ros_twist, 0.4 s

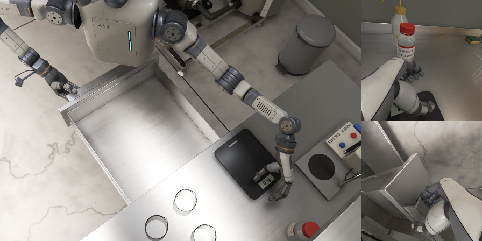R 184 -167 771, 33 94 0, 5 -1 -100, 35, tips 12 14 124, 22 65 125, 3 62 123, -13 70 122, -29 64 110. L 477 559 910, 50 -53 -69, -73 -68 0, 60, tips 15 -9 124, 21 -85 125, 4 -85 125, -12 -85 122, -28 -87 109. Camera 783 216 2018, -41 3 -91, -13 99 9

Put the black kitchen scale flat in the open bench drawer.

right_twist: {linear: {x: 0.000, y: 0.000, z: 0.000}, angular: {x: 0.00, y: 0.00, z: 0.00}}
right_gripper: {position: 0.046}
right_thumb: {thumb_x: 0.003, thumb_y: 0.023, thumb_z: 0.002}
right_index: {index_x: -0.002, index_y: -0.007, index_z: 0.004}
right_middle: {middle_x: 0.001, middle_y: 0.007, middle_z: 0.002}
right_ring: {ring_x: 0.000, ring_y: 0.003, ring_z: 0.001}
right_little: {little_x: 0.002, little_y: 0.011, little_z: 0.001}
left_twist: {linear: {x: -0.002, y: 0.002, z: -0.001}, angular: {x: 0.00, y: 0.00, z: 0.00}}
left_gripper: {position: 0.060}
left_thumb: {thumb_x: 0.000, thumb_y: 0.000, thumb_z: 0.000}
left_index: {index_x: 0.000, index_y: 0.000, index_z: 0.000}
left_middle: {middle_x: 0.000, middle_y: 0.000, middle_z: 0.000}
left_ring: {ring_x: 0.000, ring_y: 0.000, ring_z: 0.000}
left_little: {little_x: 0.000, little_y: 0.000, little_z: 0.000}
